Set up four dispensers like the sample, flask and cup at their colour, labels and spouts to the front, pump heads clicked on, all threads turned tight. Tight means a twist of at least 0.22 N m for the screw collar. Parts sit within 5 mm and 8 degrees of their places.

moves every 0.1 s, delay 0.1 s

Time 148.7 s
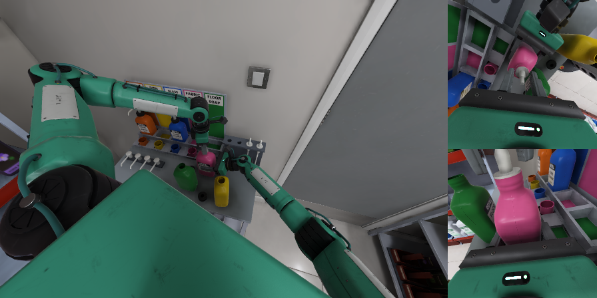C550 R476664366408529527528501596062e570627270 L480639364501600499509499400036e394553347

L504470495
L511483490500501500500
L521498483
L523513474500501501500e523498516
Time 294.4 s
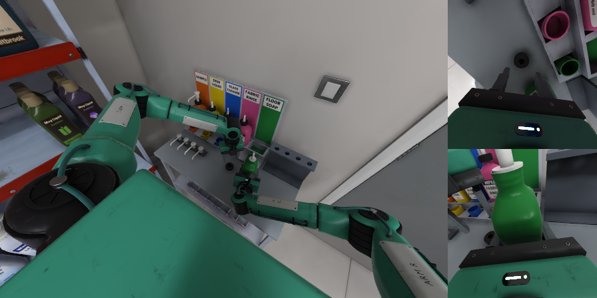C550 R535664358529530591595500470062e598612273 L511665370500600499597500524055e426575362

Le506501501
hold
L500499499
hold
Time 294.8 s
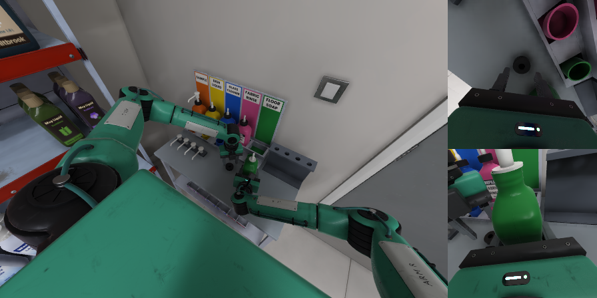C550 R535665358529530591595500470062e597612273 L510674370500600499598500518055e428577362

hold
hold
L499511501501500500500
L498524502
L498526501
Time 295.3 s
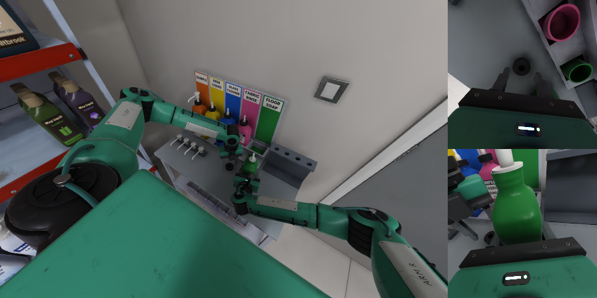C550 R535665358529530591595500470062e597612273 L510675371500600500598500518055e428578362

L499517500
L500508499
hold
hold
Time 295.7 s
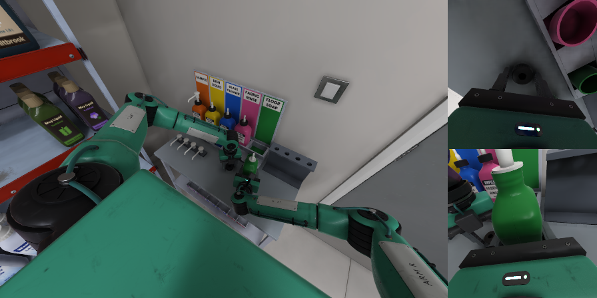C550 R535665358529530591595500470062e597612273 L509684371500600500598500518055e430582361

L500498499501500500485
hold
L500499499
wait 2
L500497499
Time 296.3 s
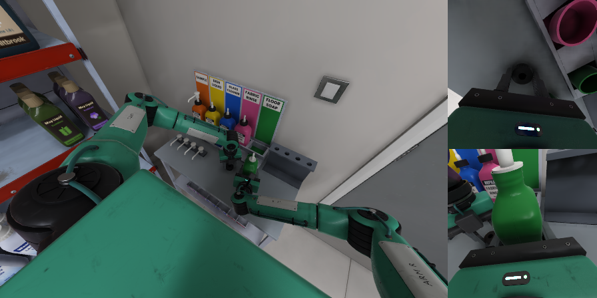C550 R535665358529530591595500470062e597612273 L509684371500600501598500518044e430582361

L500494499
L500480499500499500500
L500465499500497500500
L501452499500494501500e490478502
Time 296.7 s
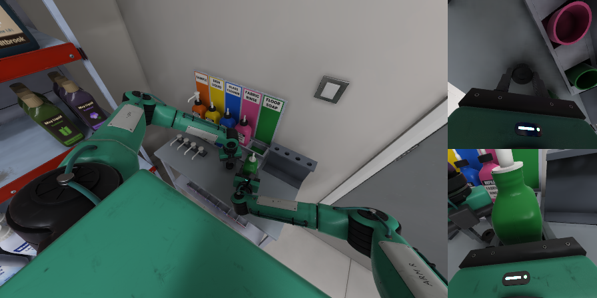C550 R535665358529529591595500470062e597612273 L509678371500600501598499519044e429581361

L502447498499491501500e491476502
L505444496500490500500e494477502
L508445492500489500500e496479502
L513446488500489501500e505479504
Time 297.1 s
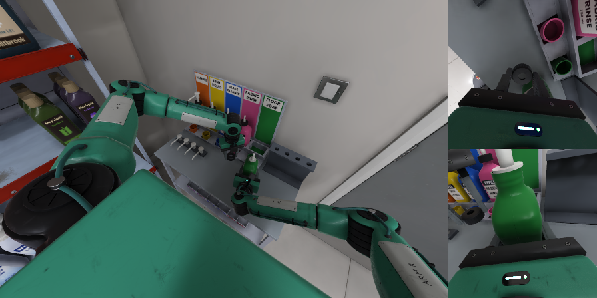C550 R535665358529529591595500470062e597612273 L510660371500600501596500529044e424572362

L518448485499489501500
L524452480500489500500
L527455478500490500500
L529458476500490500500
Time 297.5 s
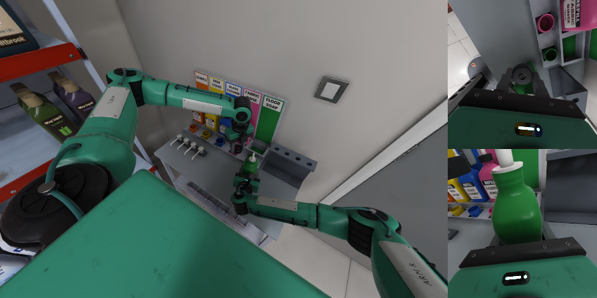C550 R535665358529529591595500470062e597612273 L519636364500600501589500546044e427563364

L529462475500490500500e530484507
L527472478500490500500
L522483481500491500500
L514499487500492500500
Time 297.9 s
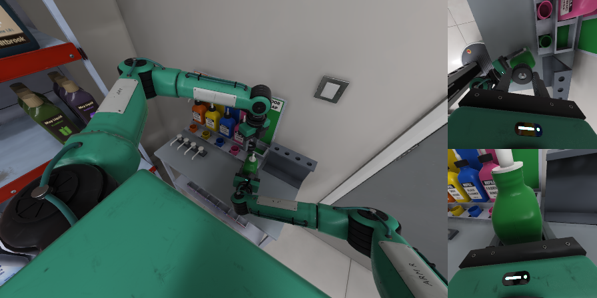C550 R535665358529529591595500470062e597612273 L529623356500600501582500557044e438557366

L508509493500494500500
L503511497500496500500
L501506498500498499500
hold
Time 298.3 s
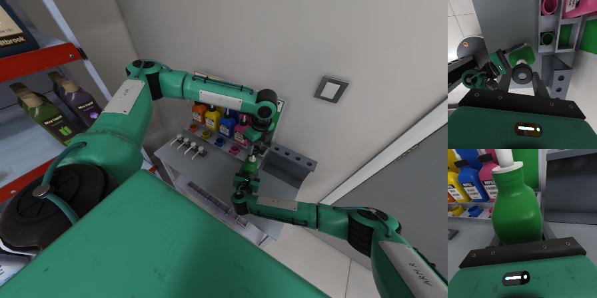C550 R534665358529529591595500470062e597612273 L533625353499600500577500564044e443558367

L500499499500500500500
hold
hold
hold
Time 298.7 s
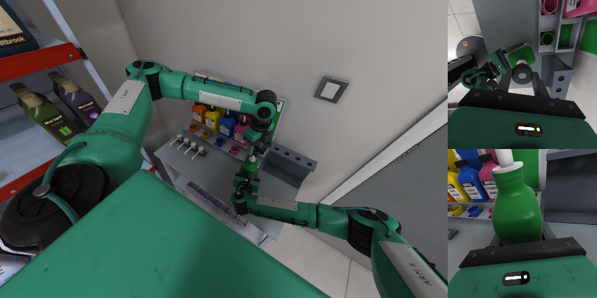C550 R535665358529529591595500470062e597612273 L533625353500600500576500564044e443559367

L500510498
L500520497
L500524497
L501521498e503509500
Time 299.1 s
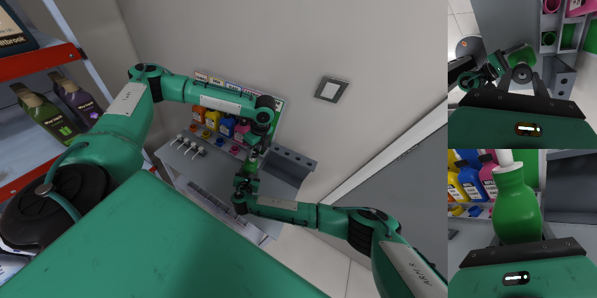C550 R535665358529529591595500470062e597612273 L533629352499600500577500564044e443561367

L501516499e503506500
L500513499e502504500
L500511499e501505500
L500510499500504500500
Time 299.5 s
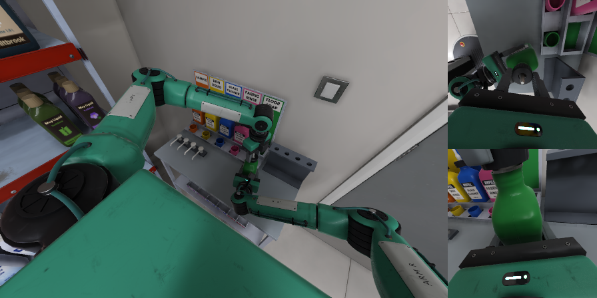C550 R535665358529529591595500470062e597612273 L533638352499600500576500564044e444564366

L501506499500522500500
R500499499 L501502498500542500500
L500502498500554500500e503499500
L500502498500557500500
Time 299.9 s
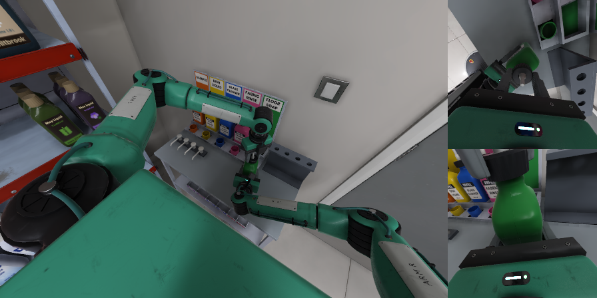C550 R535665358529530591595501470062e597612273 L533639352499600500595500530043e445565367

L500502498500557500500e503497500
R500499499500500500500 L501502498500557500500
L501502499500557500500e503497500
L501502499500557499500
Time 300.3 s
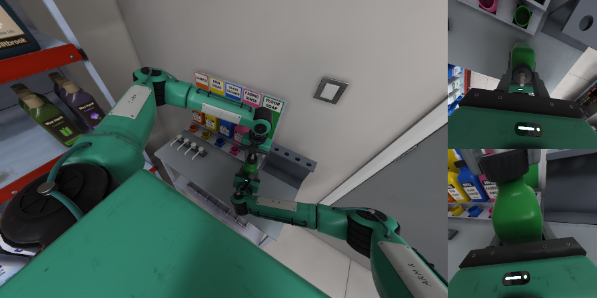C550 R535666358529530591595500470062e597613273 L533640352500600500587501451043e445564367

L500502498500557499500e502497500
L500502498500557500500
L500502498500557500500
L501502498500556500500e503497501
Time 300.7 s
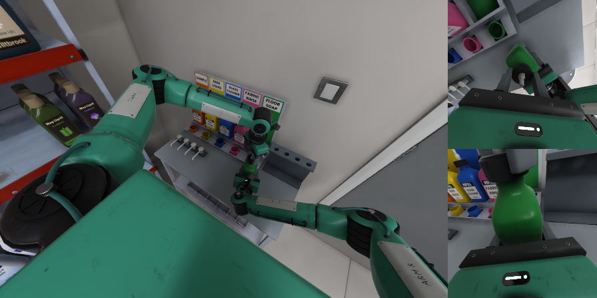C550 R535666358529530591595500470062e597613273 L533640352500600500525500403043e445562367

Re500501501 L500502498501557500500
L500502498501557500500
L501502499500557500500
L500502498500557500500
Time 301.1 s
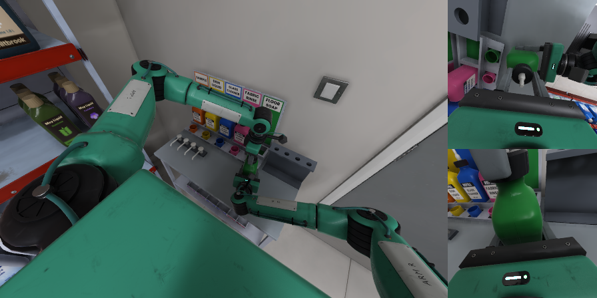C550 R535665358529529591595500470062e597612273 L533640352500600500447500415043e445559367

L500502498500557500500
L500502498500557500500e502498501
L501502498500556500500
L501502498500556499500
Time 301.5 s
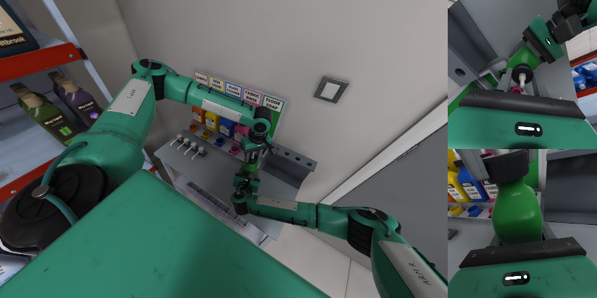C550 R535665358529530591595500470062e597612273 L533640352500600499405500470043e446558367

L501502498500556499500e503498500
L500502498500556499500
L500502498500557499500
L501502498500553500510
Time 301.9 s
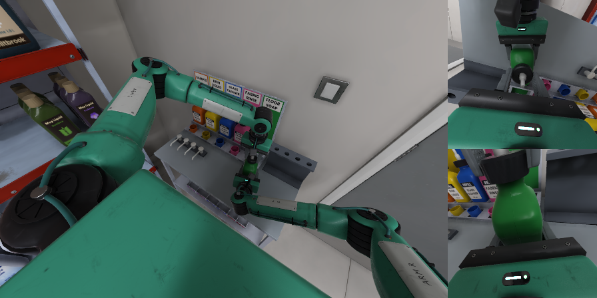C550 R535665358529530591595500470062e597612273 L533640352499600499412500547043e447557367

L501502498500534500500e503499500
L501502499500514499500
L500498499
L499499498500497500500
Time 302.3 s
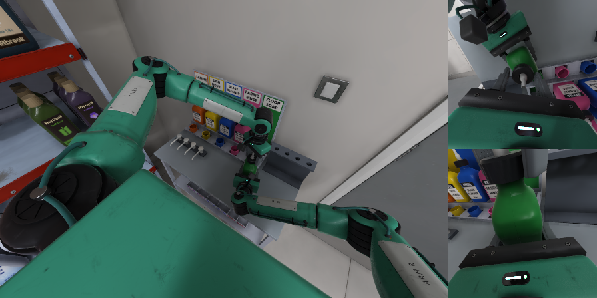C550 R534665358529530591595500470062e597612273 L533641352499600500446500584053e447556367

L500499498500479500500
L501499499500460500500
L501499499500449500500e500503501
L500499499500447500500
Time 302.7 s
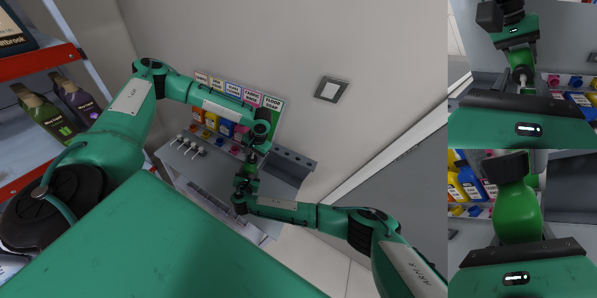C550 R534665358529530591595500470062e597612273 L533641352500600499419500559053e446558367

L500500498500448500500
L500500498500448500500e501503500
L500500498500448500500
L501499499500448500500
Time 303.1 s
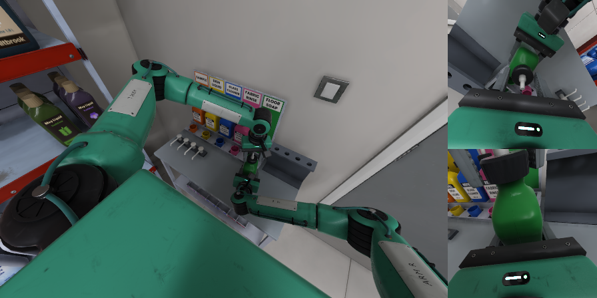C550 R535665358529530591595500470062e597612273 L533641352500600499401500487053e446559367

L500500499500448500500e500503500
L500499499500447500500
L500499499500447500500
L500500498500448500500e500504500
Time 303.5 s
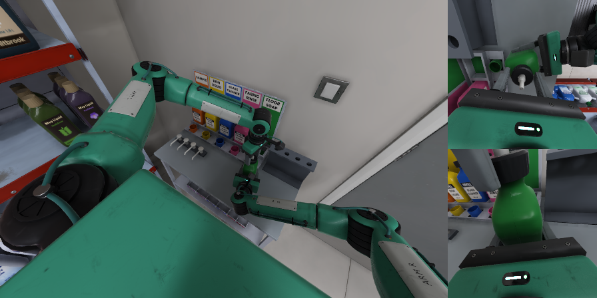C550 R535665358529530591595500470062e597612273 L533641352501600499429500429053e445560367

L500500498500448500500
L501499498500448500500
L501499499500448500500e502503500
L500500499500447500500
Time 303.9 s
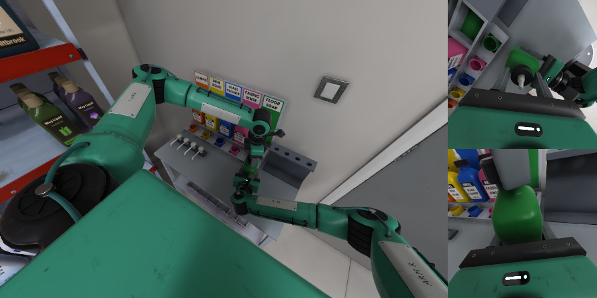C550 R534665358529530591595500470062e597612273 L533641352501600500496500400053e445562367

L500500499500447500500
L500500498500448500500
L500499499500448500500e501503500
L500499499500448500500
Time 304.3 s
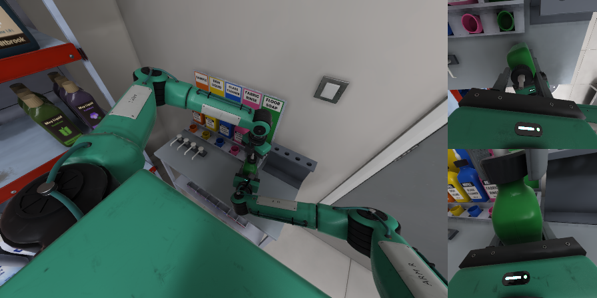C550 R534665358529530591595500470062e597612273 L533642352500600501566500425053e445564366

L501499499500448500500
L500500498500448500500e500504500
L500500498500447500500
L500499498500447499500
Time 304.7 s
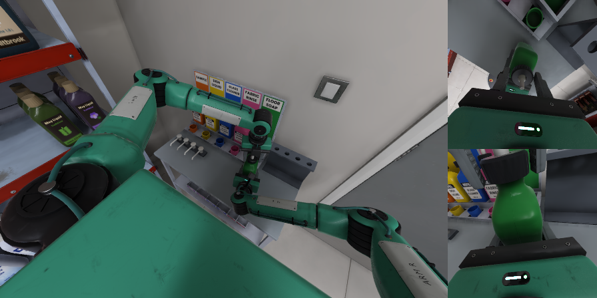C550 R534665358529530591595500470062e597612273 L533642352500600501600500499053e445565366

L501499499500448499500e500507499
L500500499500452500500
L500499499500469500500
L500500498500487500500
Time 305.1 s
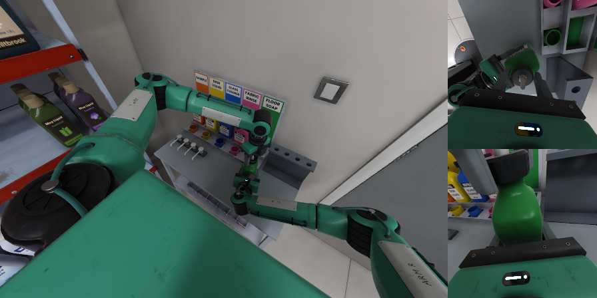C550 R535666358529530591595500470062e597612273 L533643352499600500577500564053e444568366

hold
hold
L500499499500501500486
hold
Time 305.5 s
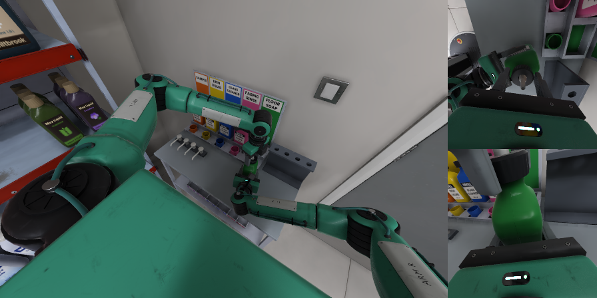C550 R535665358529530591595500470062e597612273 L533643352500600500573500568053e444568366

hold
hold
L500498499500503500500
L500498499500521500500e501495501
L500499499501540500500
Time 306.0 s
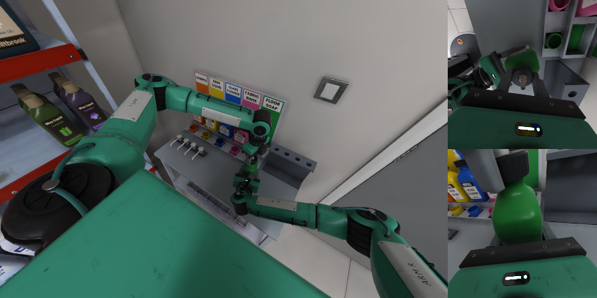C550 R534665358529530591595500470062e597612273 L533643352500600500575500567043e444568366

L501499498501550500500
L501499499501552500500e502494501
L501499499500552500500
L501499499500553500500
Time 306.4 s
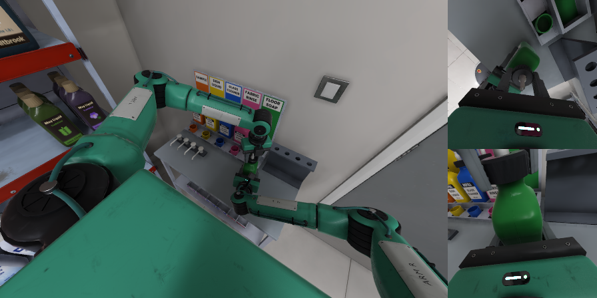C550 R535664358529530591595500470062e597612273 L533642352500600500600500509043e445565366

L501499499501552500500e503497500
L500499499501552499500
L500499499500552499500
L501499498500553500500e501496501
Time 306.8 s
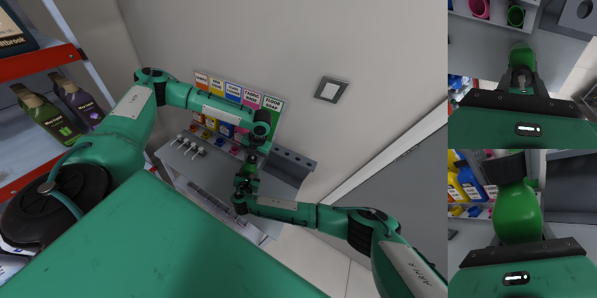C550 R535665358529530591595500470062e597612273 L533643352500600500579500438043e445564366

L501499498500553500500
L502499498500553500500e502495500
L501499499500552499500
L501499498500552499500
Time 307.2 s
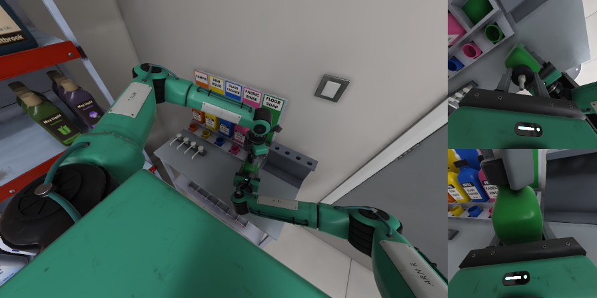C550 R535664358529530591595501470062e597612273 L533642352500600500515500401043e445562367

L500500498500552500500e502498501
L501499498500552500500
L501499498500553500500e503497500
L501499498500553499500
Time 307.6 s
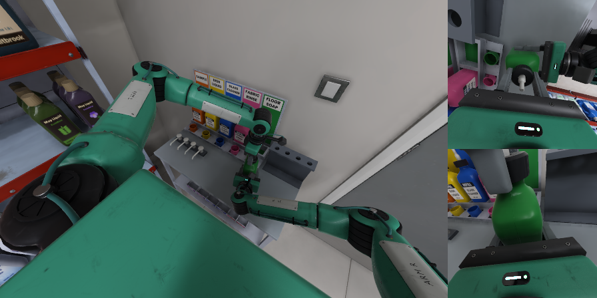C550 R535663358529530591595500470062e598612273 L533641352500600499444500417043e446559367

L501499498500553499500
Re500501501 L500500497500552500500e503497500
L501499498500552500500
L501499498500552500500
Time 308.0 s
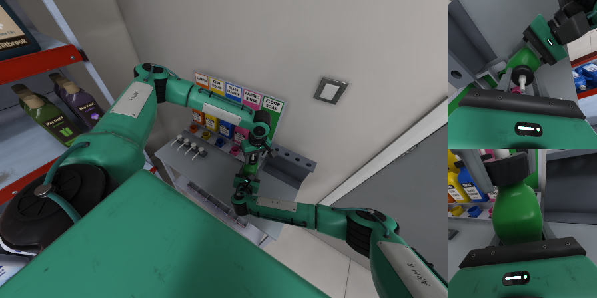C550 R535666358529529591595500470062e597613273 L533644352500600499405500469043e446560367

L500499498500552499500e502496501
L500499498500553499500
L500499498500553499500
L501499498500549499510
